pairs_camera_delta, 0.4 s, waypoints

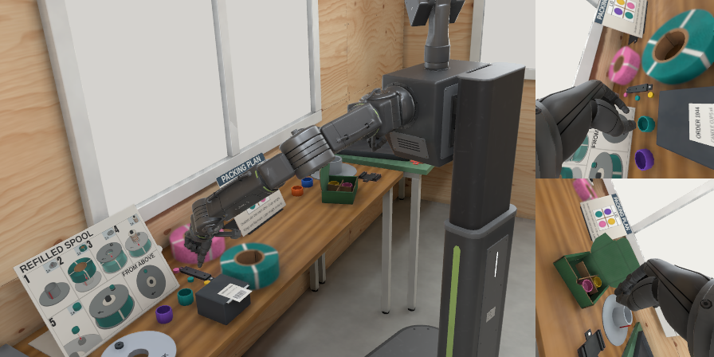R 396 -114 2001, -21 73 65, -98 -19 -11, 0, tips 12 34 104, 20 41 105, 5 41 105, -9 34 51, -18 34 46. L -179 216 1418, -18 92 34, 18 37 -91, 7, tips 12 -25 105, 13 -53 105, 6 -36 62, -9 -34 56, -18 -33 50. Base. Camera 871, -7 -92 -38

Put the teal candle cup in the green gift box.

R: position x=+0 y=+0 z=+1 rotation rx=+0.0 ry=+0.0 rz=+0.0 thumb thumb_x=+1 thumb_y=+4 thumb_z=-1 index index_x=-1 index_y=-2 index_z=-1 middle middle_x=-1 middle_y=-3 middle_z=-1 ring ring_x=+0 ring_y=+0 ring_z=+0 little little_x=+0 little_y=+0 little_z=+0 | L: position x=+0 y=+0 z=+0 rotation rx=-0.1 ry=+0.0 rz=+0.0 thumb thumb_x=+0 thumb_y=+0 thumb_z=-1 index index_x=+0 index_y=+0 index_z=+0 middle middle_x=+0 middle_y=+0 middle_z=-1 ring ring_x=+0 ring_y=+0 ring_z=+0 little little_x=+0 little_y=+0 little_z=+0 | base forward=-14 left=+68 turn_left=-4.4
